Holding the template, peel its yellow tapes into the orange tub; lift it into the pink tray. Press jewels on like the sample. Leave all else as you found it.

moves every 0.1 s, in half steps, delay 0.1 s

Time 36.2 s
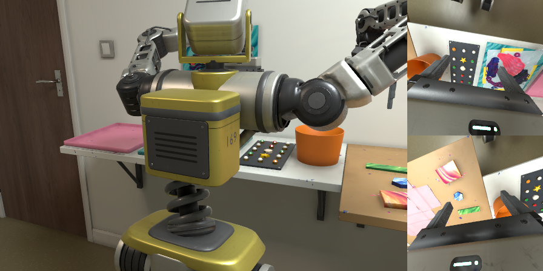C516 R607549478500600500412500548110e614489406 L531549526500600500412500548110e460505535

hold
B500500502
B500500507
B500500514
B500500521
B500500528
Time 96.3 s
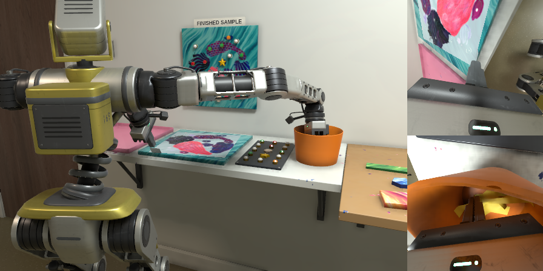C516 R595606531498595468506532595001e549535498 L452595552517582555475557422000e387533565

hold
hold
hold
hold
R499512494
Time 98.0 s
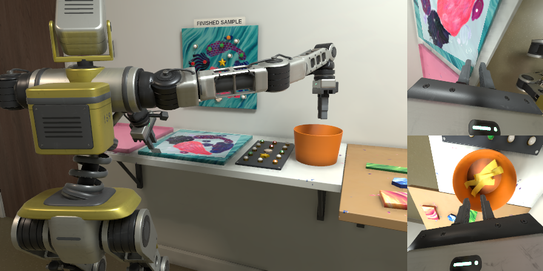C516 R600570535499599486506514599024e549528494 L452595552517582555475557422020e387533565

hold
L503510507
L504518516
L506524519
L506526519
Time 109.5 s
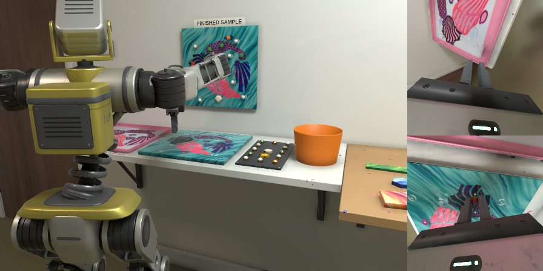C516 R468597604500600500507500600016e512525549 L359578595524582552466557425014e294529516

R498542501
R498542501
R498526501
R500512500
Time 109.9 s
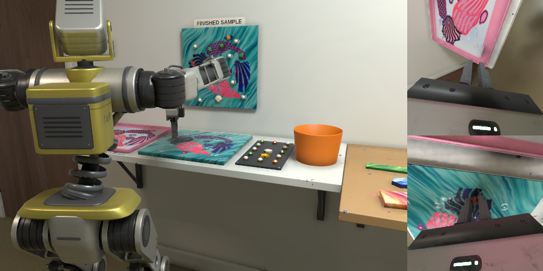C516 R467603605500600500507500600016e511529550 L359578595524582552466557425014e294529516

R500510500
hold
hold
R500510500500500500514
L501500502
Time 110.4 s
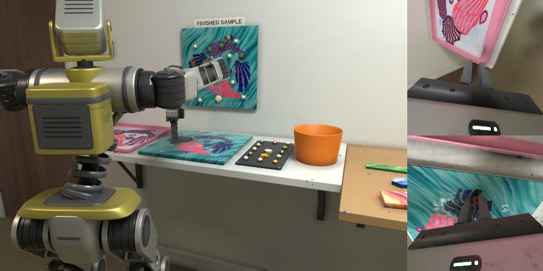C516 R467603605500600500507500600016e511529550 L359578594524582552466557426014e294529516

hold
R500504500
R500490500
R502464499
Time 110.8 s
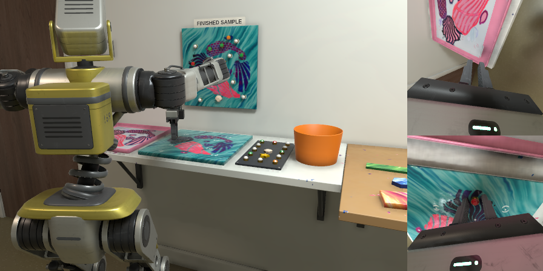C516 R467604605500600500507500600030e511529550 L359578595524582552466557425014e294529516

R523450492
R560460479
R593482467e571482448
R604494462e572490443
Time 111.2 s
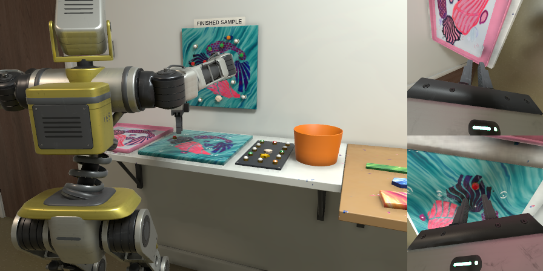C516 R476596602500600501507499600030e516525547 L359578595524582552466557425014e294529516

R604498462e569498438
R605500462e564502436
R606502464
R605502462
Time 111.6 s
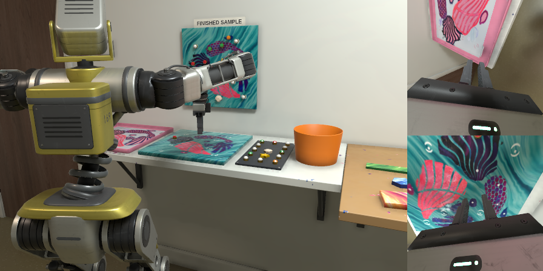C516 R498596594500600501507499600030e531524534 L359578595524582552466557426014e294529516

R604502462
R604500464
R606500464
R605500462
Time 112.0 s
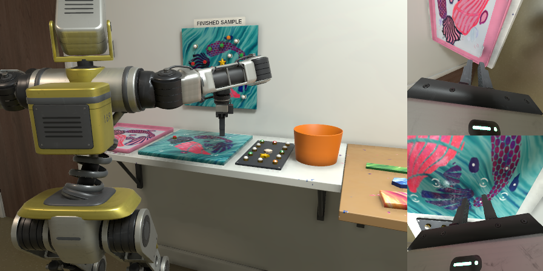C516 R523596585500600500507500600030e543527516 L359578595524582552466557425014e294529516

R605502462
R604504464e517504454
R596508466
R583510471
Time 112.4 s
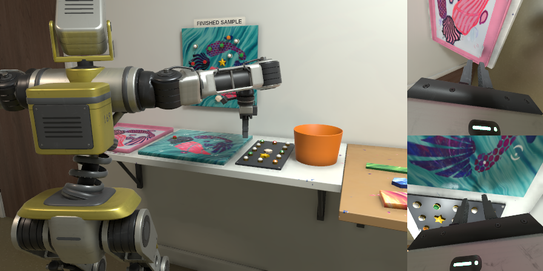C516 R543596578500600501507500600030e546529508 L359578595524582552466557425014e294529516

R559514479
R527518491
R506518498
R500512500
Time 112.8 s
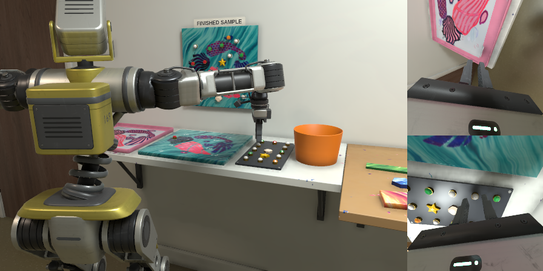C516 R553600574500600500507500600030e548530504 L359578595524582552466557425014e294529516

R499506503
hold
hold
hold
R500516500
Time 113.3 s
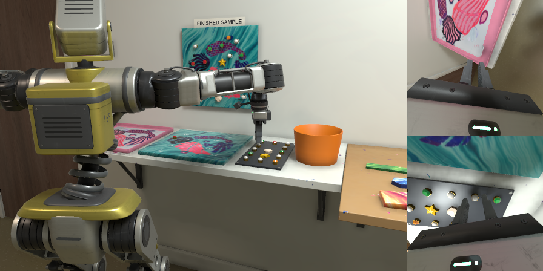C516 R553601575500600500507500600030e548531504 L359578595524582552466557425014e294529516

R501530502
R501526502
hold
hold
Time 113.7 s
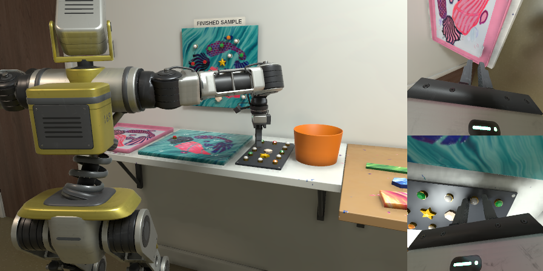C516 R553605575500600500507500600030e547532505 L359578595524582552466557425014e294529516

hold
R500500500500500500470
hold
hold
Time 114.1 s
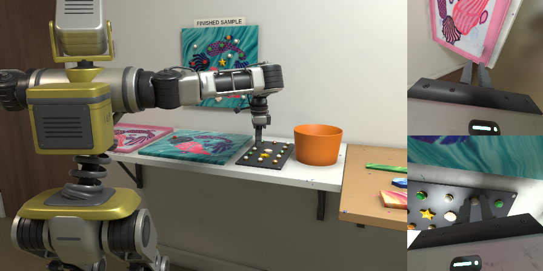C516 R553605574500600500507500600017e547532505 L359578595524582552466557425014e294529516

hold
R500484500
R500460500
R485448511
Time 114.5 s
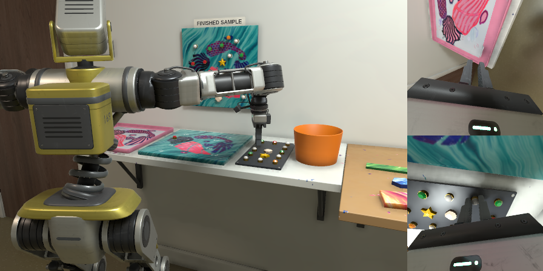C516 R553601575500600500507500600016e548531504 L359578595524582552466557425014e294529516

R455454528
R427468544
R412484555e478480555
R407496557
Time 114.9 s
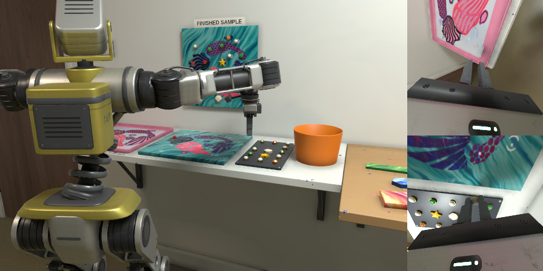C516 R539594583500600500507500600016e545528512 L359578595524582552466557425014e294529516

R408498559
R407498557
R407498557
R407498557
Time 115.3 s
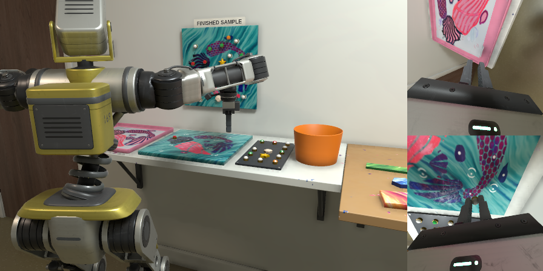C516 R522594594500600500507500600016e539526523 L359578595524582552466557425014e294529516

R408498559
R410498558e439492565
R410498558
R407496557
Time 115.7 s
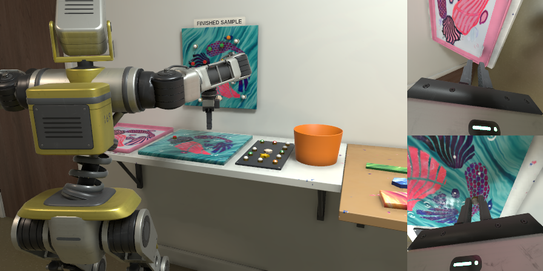C516 R503594606500600500507500600016e527525537 L359578595524582552466557425014e294529516

R407498557
R414500554
R426502547
R451506532
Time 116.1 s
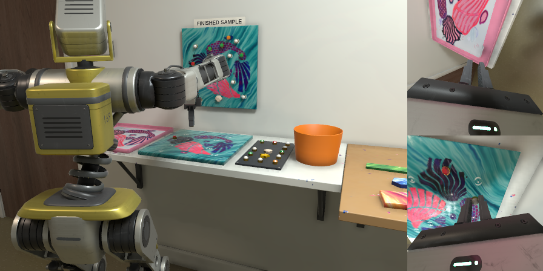C516 R484593618500600500507500600016e511527550 L359578595524582552466557425014e294529516

R478514514
R497516503
R503512501
R502508499
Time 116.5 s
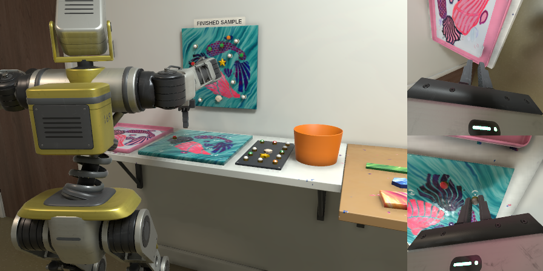C516 R479596621500600500507500600016e503529553 L359578595524582552466557425014e294529516

R500504500
hold
hold
hold
R502522499
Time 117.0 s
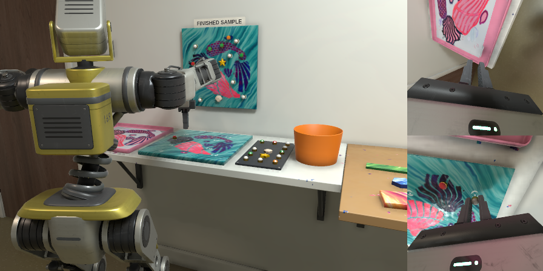C516 R479596621500600500507500600016e503530554 L359578595524582552466557425014e294529516

R502542499
R500542500
R499526503
R500512500
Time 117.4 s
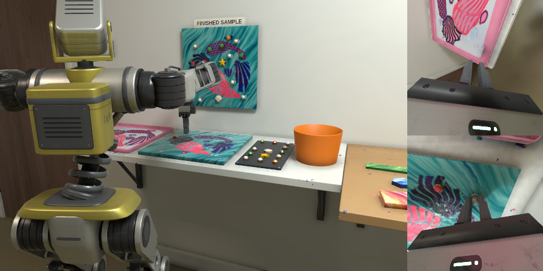C516 R479603621500600500507500600016e503533554 L359578595524582552466557425014e294529516

hold
hold
R500510500500500500514
hold
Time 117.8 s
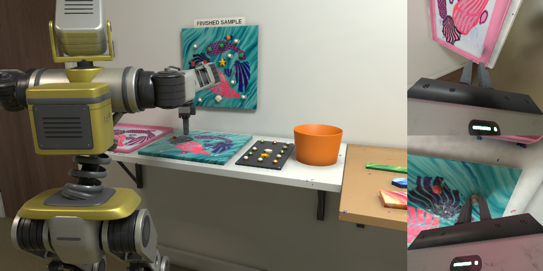C516 R479603621500600500507500600016e503533554 L359578595524582552466557426014e294529516

hold
R500504500
R500490500
R502464499
R517448484
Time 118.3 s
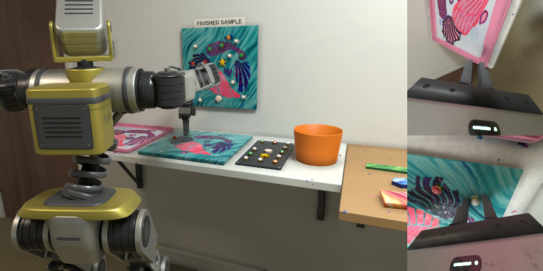C516 R479604621500600500507500600030e503533554 L359578595524582552466557425014e294529516

R547460458
R574482438
R583494430e593478437
R583498425e585482434
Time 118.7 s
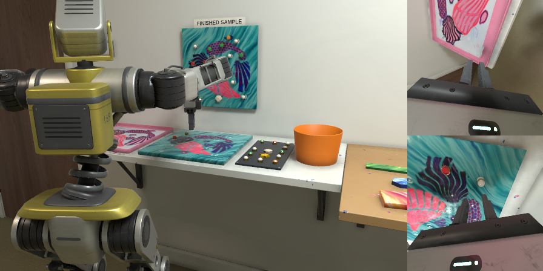C516 R490596611500600501507499600030e520526544 L359578595524582552466557425014e294529516

R582500426
R584502427
R584502427
R582500426
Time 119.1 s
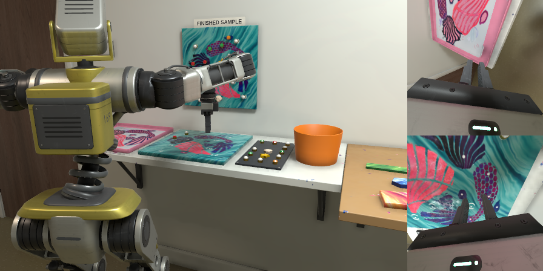C516 R506596598500600501507499600030e533525532 L359578595524582552466557425014e294529516

R582500428
R584502427
R584502427
R584502427
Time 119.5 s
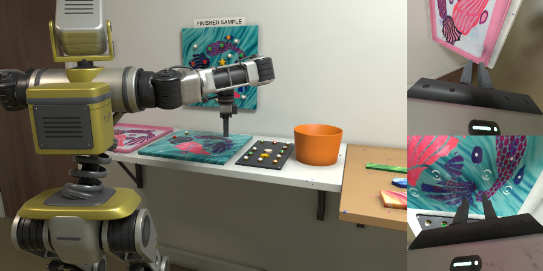C516 R524596582500600501507499600030e544527514 L359578595524582552466557425014e294529516

R582504428
R578506432
R566510441
R546514461
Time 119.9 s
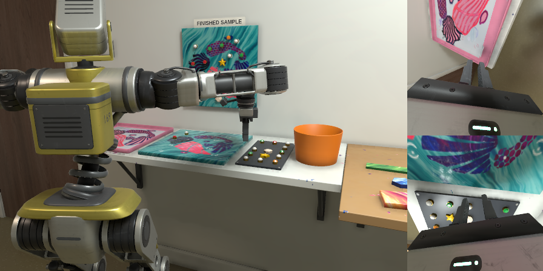C516 R541597567500600501507499600030e549532496 L359578595524582552466557425014e294529516

R521518482
R505516496
R498512501
R498508501
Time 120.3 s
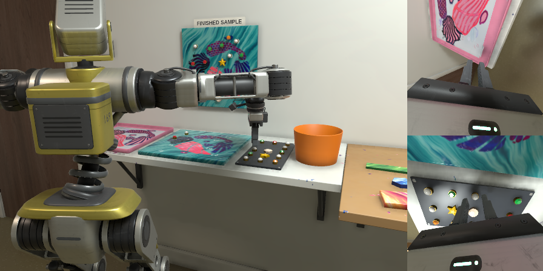C516 R547600562500600500507500600030e550534490 L359578595524582552466557425014e294529516

hold
hold
hold
R501516502
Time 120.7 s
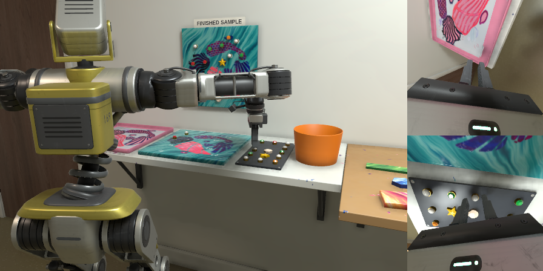C516 R547601562500600500507500600030e550534490 L359578595524582552466557425014e294529516

R501530502
R500524500
hold
R500500500
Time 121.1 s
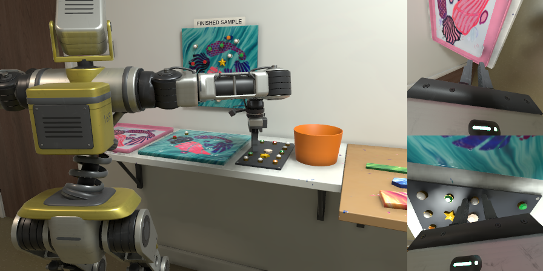C516 R547605562500600500507500600030e550534491 L359578595524582552466557425014e294529516

hold
R500500500500500500470
hold
hold
hold
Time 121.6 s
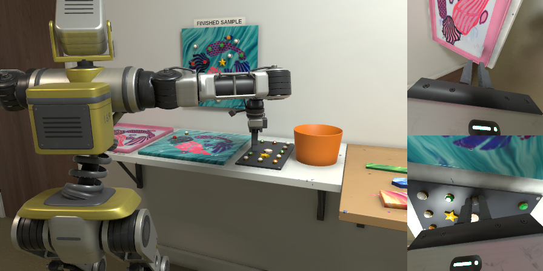C516 R547605562500600500507500600016e550534491 L359578595524582552466557425014e294529516

R500496500
R500472500
R493448499
R462446499
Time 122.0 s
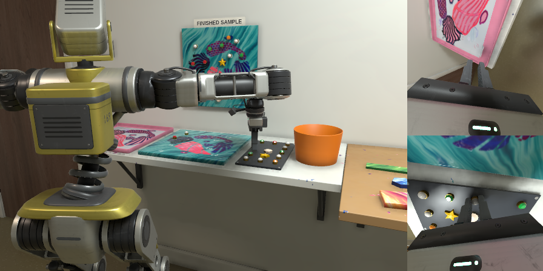C516 R547603562500600500507500600016e550534491 L359578595524582552466557425014e294529516

R428460500
R403478502e496488521
R390492503e495484530
R388498502e493480540
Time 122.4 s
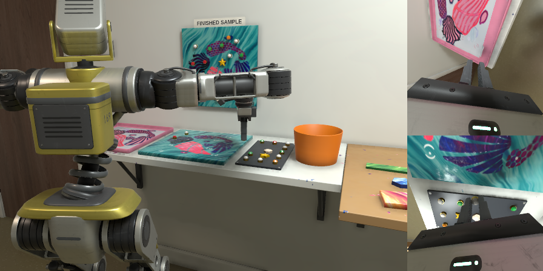C516 R534594562500600500507500600016e550532492 L359578595524582552466557425014e294529516

R388498502
R388498502
R388498502
R388498502
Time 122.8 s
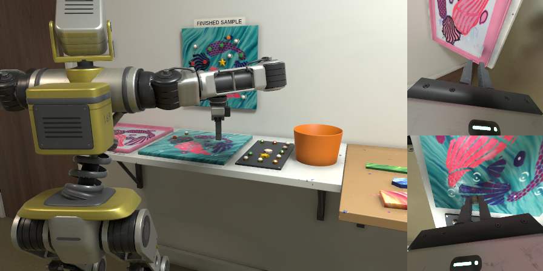C516 R507594562501600500507500600016e547527506 L359578595524582552466557425014e294529516

R388498502e466476579
R387498500e459474583
R388498502e453476583
R388498502e443480585
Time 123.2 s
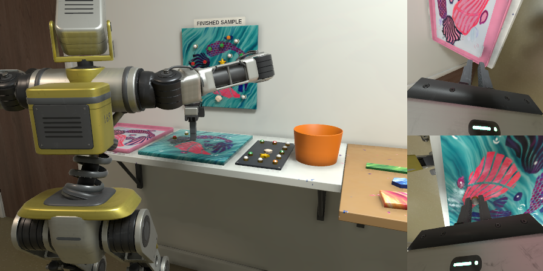C516 R486593563501600500507500600016e541523519 L359578595524582552466557425014e294529516

R392498502e435484582
R403502502e437488570
R420504501
R454510500
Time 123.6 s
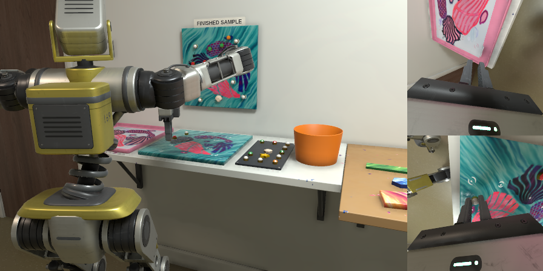C516 R463593563500600500507500600016e528520536 L359578595524582552466557425014e294529516

R485516500
R501516502
R503510501
hold
